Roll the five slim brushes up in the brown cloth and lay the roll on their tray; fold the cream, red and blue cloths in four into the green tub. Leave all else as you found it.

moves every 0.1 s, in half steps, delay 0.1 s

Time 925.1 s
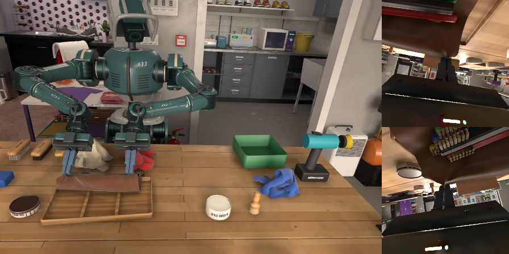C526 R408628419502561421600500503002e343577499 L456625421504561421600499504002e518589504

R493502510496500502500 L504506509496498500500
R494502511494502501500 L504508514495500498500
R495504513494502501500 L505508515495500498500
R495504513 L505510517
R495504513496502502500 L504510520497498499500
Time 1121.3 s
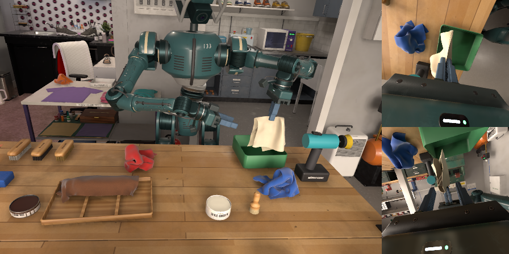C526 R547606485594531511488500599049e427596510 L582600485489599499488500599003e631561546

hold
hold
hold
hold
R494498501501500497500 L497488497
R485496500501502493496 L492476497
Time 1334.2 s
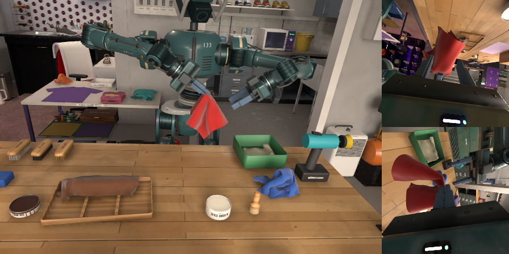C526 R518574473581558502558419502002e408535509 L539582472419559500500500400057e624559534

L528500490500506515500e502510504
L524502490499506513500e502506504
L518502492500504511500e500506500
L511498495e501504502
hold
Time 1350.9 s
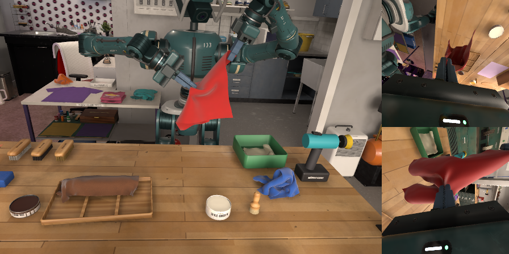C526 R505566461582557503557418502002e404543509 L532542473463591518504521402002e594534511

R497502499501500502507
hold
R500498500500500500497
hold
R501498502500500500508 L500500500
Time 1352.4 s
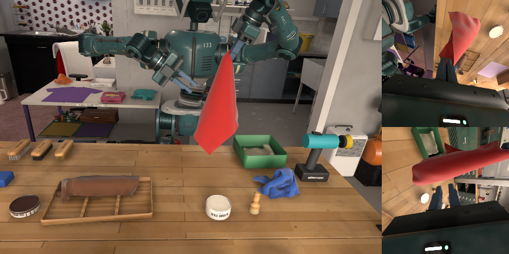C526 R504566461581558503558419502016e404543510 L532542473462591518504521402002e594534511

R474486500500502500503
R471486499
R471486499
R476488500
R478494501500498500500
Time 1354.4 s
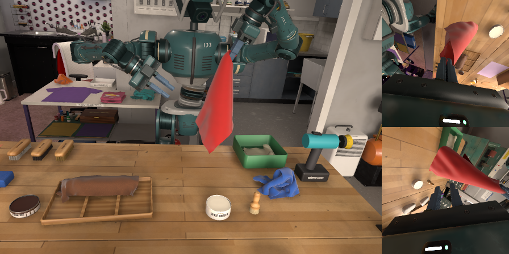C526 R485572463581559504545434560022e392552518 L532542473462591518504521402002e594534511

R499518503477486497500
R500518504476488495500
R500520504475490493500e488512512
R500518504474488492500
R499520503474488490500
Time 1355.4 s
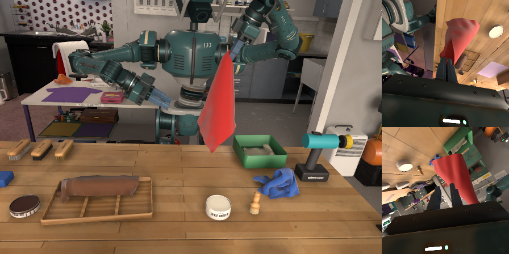C526 R484583465589546499518468593022e387564524 L532542473462591518504521402002e594534511

R501520502476488484500
R499518503477488486500
R499516503479488487500
R502514504482488488500
R502512504482490488500
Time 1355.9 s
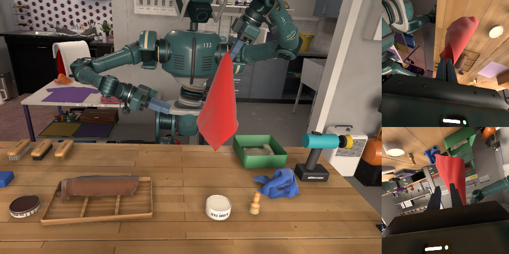C526 R484588466595532500503488599022e387573526 L532542473462591518504521402002e594534511

R500510500485492491500e502512504
R498508501490494493500
R500504500
hold
hold
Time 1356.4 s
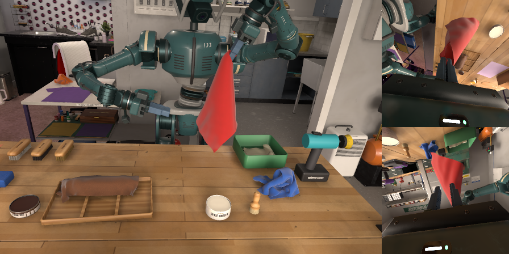C526 R484591466597525504496500600022e388577526 L532542473462591518504521402002e594534511

hold
hold
hold
R501498502
hold
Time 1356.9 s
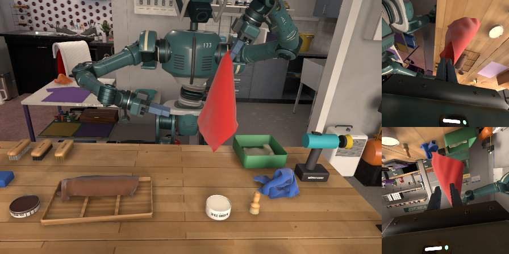C526 R484591466597525504496500600022e388577526 L532542473462591518504521402002e594534511

hold
hold
hold
hold
hold
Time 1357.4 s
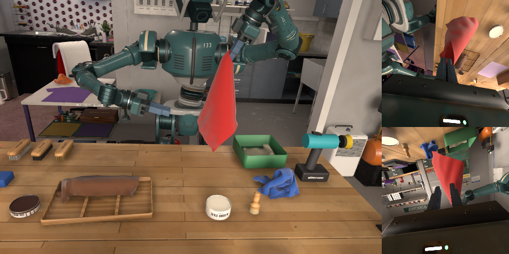C526 R485590467597525504496500600022e388577526 L532542473462591518504521402002e594534511

hold
hold
hold
hold
hold
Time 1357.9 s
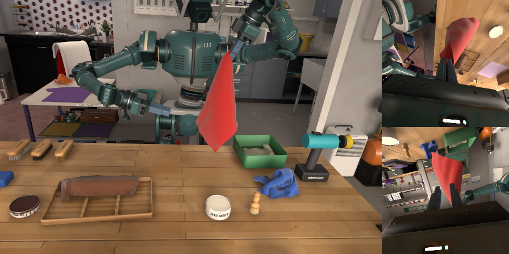C526 R485590467597525504496500600022e388577526 L532542473462591518504521402002e594534511

hold
hold
hold
hold
hold
hold
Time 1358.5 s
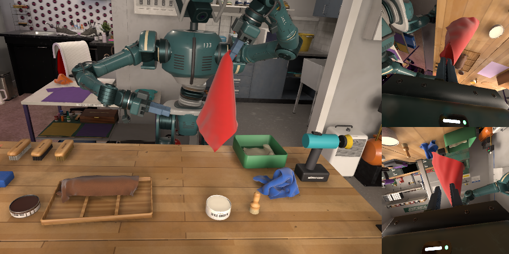C526 R485590467597525504496500600022e388577526 L532542473462591518504521402002e594534511

hold
hold
hold
hold
hold
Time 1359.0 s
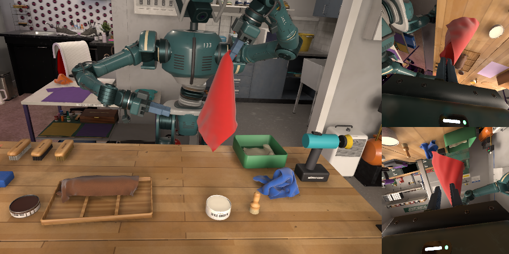C526 R485590467597525504496500600022e388577526 L532542473462591518504521402002e594534511

hold
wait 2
L499500498500494500500
R500502500 L499500498500486500500e510490507
R500502500499500498500 L499500498500480500500e517482514
R502502499 L499498498500478500500
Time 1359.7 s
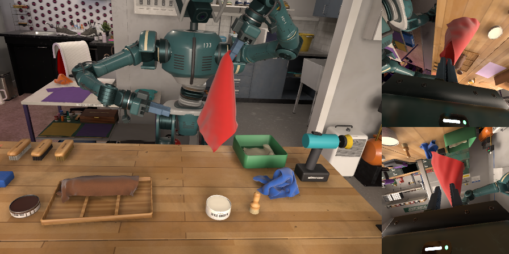C526 R485591467597525504496500600022e388577526 L532542473462591516509521403002e595533512

R502502499499500498500 L498498496502476499500
R501502497501500497500 L498500496502474499500
R501502497501500497500 L498500496499472498500
R502502499498500496500 L498498496499470498500
R503502501498500496500 L498498496502468499500
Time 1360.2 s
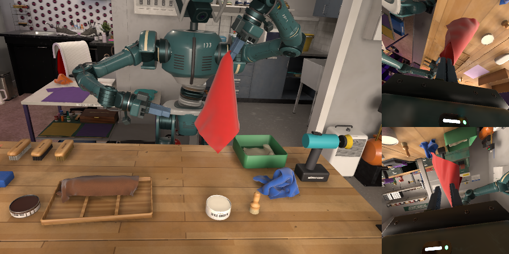C526 R485591466597523503497500600022e389578526 L532542472460591509529521407002e598531514

R502502499501500497500 L498500496502468499500
R501502497501500497500e507518501 L498500496499468498500e512488512
R502504499500500496500e508522503 L498500496499466498500
R502504499e505514502 L498498496502466499500
R501502497501500497500e504510500 L498498495502468499500
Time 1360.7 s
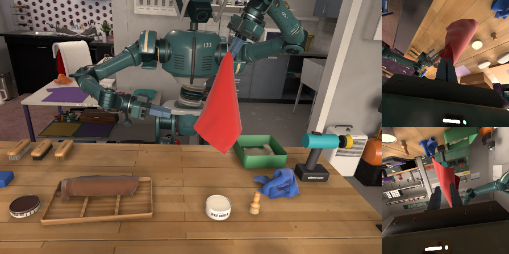C526 R485592466598520503496500600022e390582527 L531542471460592495558521422002e602529517

R503504497500500496500e504506498 L498500495500468500500
Re504506498 L497500497499468498500
R504502498499500498500 L498498496499470498500
R504504498500500496500 L497498497498470501500
R503504497500500496500e509518500 L498500495498468501500
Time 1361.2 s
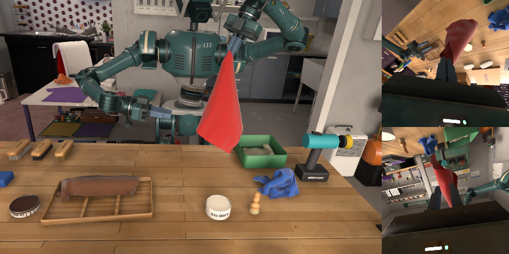C526 R486593465598517503496500600022e391584527 L531541470464592484579521443002e602527519

R503504497500500496500e511520500 L498500495498468501500
R505504496500498496500e510514498 L496500495498468501500
R505502496500498496500e509508496 L496500495498468501500
R505502498e507506497 L496498495498468501500
R505504498500500496500 L496498495498468501500
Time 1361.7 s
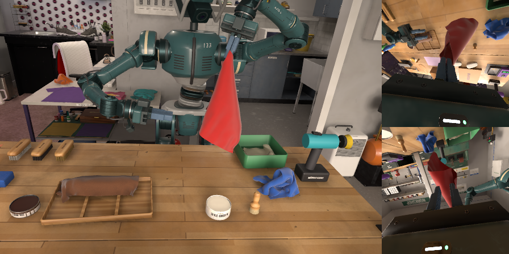C526 R487594464599513504495500600022e393588526 L530541469470591472593521469002e603524521

R507504495500498496500 L496500495498468501500
R507504495500498496500e515516495 L496500495497468499500
R507504495500498496500e516520497 L496500495497468499500
R507504497500498496500e514518498 L494498496496468500500
R508502494500500496500e514512496 L496498495496468502500
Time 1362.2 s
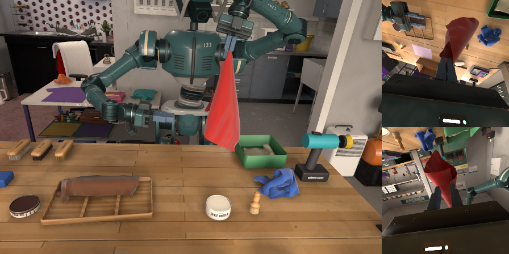C526 R489595463599509506494500600022e397591525 L529541467480591463598520498002e600520521

R508504494501500497500 L496500495498468501500
R507504495501498497500 L496500495497468499500
R507504495500498496500 L496500495497470499500
R508502494 L496500495497470499500e477478502
R509502496499500498500 L496500495497468499500
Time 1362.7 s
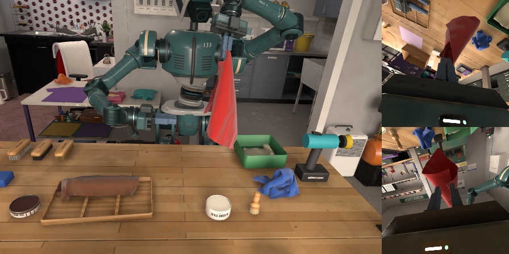C526 R491596462600505507493500600022e400594524 L527541466493589456594521527002e596516521

R509502496500500496500 L494498496497468497500
R510504493 L494498496496468495500
R512504493501500497500 L493500494496468495500
R515502494 L493500494496466495500
R513502494499500498500e520516496 L493500494496466495500
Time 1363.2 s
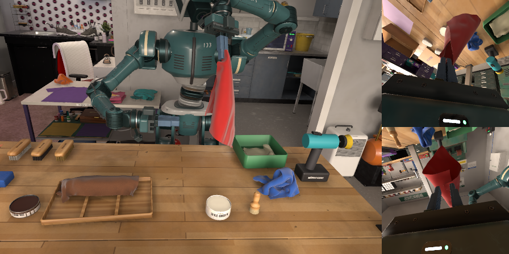C526 R494596460600502507493500600022e403595522 L526541465509588453582520553002e587511520

R513502494498500496500e523520497 L494500496494468496500
R515504494500498496500 L496500495496468495500
R515504494 L495498493496468495500
R513502494501500497500 L493500494496470495500e456486500
R511502495 L494500496495470493500e457480506
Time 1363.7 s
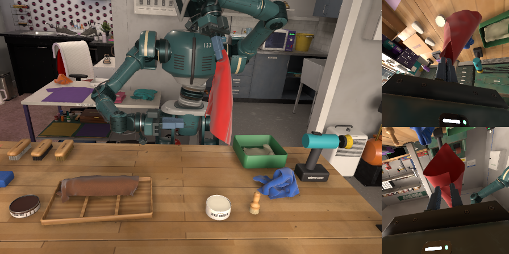C526 R498597459600500509491500600022e408599521 L524541463527585455563520575002e576508519

R513502494501500497500 L495500498496472495500e456476510
R513502494 L495500498497474497500e457478512
R511502495499500498500 L496500495497478497500e459482511
R509500496499500498500 L496498495497480497500
R507500497 L497500497497484497500e471494504
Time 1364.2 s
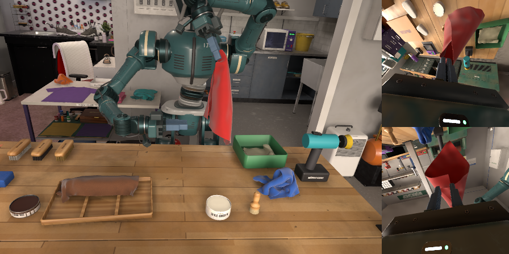C526 R501598457600497508491500600022e412599520 L523541462541582461542520588002e565502521

R505502498 L497500499499486498500
hold
hold
hold
hold
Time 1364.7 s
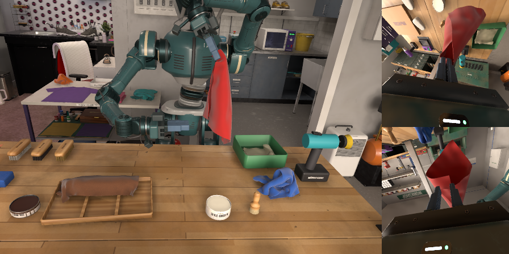C526 R502598457600497509491500600022e413600519 L522540462546581465534521592002e560502521

hold
hold
hold
hold
hold
hold
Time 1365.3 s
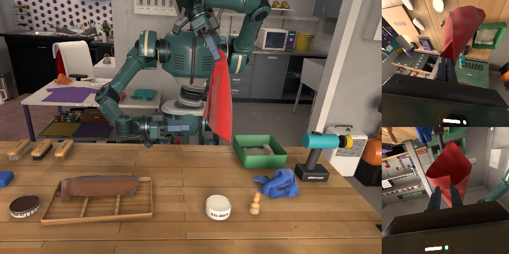C526 R502598457600497509491500600022e413600519 L522541462546581465534521592002e560502521

hold
hold
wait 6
R502500504500506496503
R503500507499512494504
R504502514499518494500
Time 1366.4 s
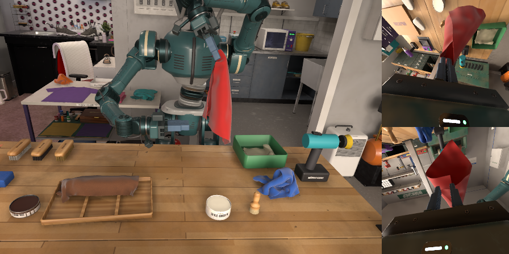C526 R502598457600496507493500600023e412600520 L522541462546581465534521592002e560502521

R503502516499522494503
R504502518499522492500
R505502515499524492500
R506502515499526492500
R506502513499526492505
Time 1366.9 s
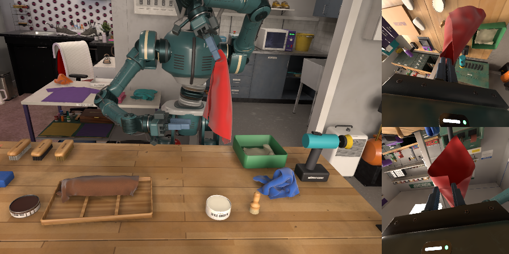C526 R503598461599489487513501599029e407607531 L522541462546581465534521592002e560502521

R507502510499526492500
R508500508499526492500
R511500504499524492500e507524532
R512500501497524493500e514524527
R513500501497526493500
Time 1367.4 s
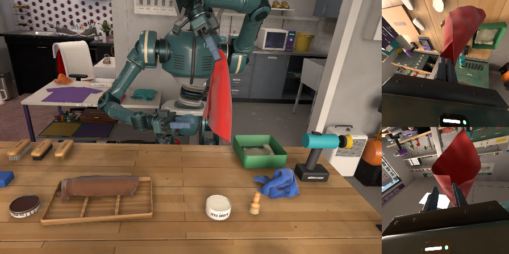C526 R505598463591482463537500593034e407615541 L522541462546581465534521592002e560502521

R516498502497526493503
R518498501496526495500
R518498501496528495500
R518498501495526493500
R518496501495524493500
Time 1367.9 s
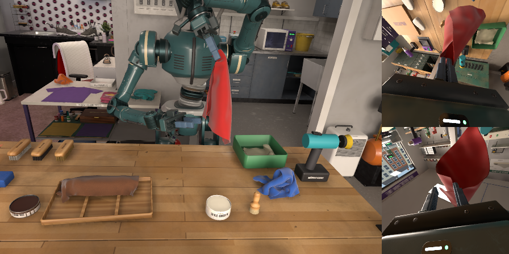C526 R509598464578475442559500580037e416623550 L522541462546581465534521592002e560502522

R517496499496522495500
R515498500497520497503
R513500501497518497500
R510500502498514496500
hold
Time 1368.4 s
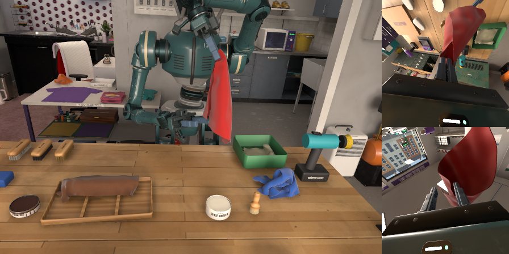C526 R513597464564470429575501567040e433631560 L522541462546581465534521592002e560502522

hold
R499500498500500500500
hold
hold
hold
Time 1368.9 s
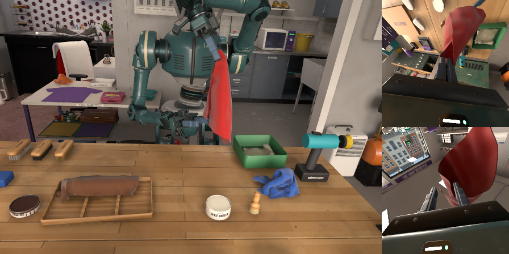C526 R514597464561469427577500564040e436632562 L522541462546581465534521592002e560502521

hold
R505498496
R507496490
R510496487
R511494484
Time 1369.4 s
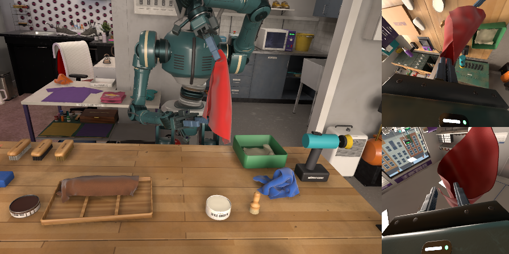C526 R515597463561469427576500564040e437631561 L522541462546581465534521592002e560502522

R512492482
R513494481500500500497
R512494482
R511494484
R510496487
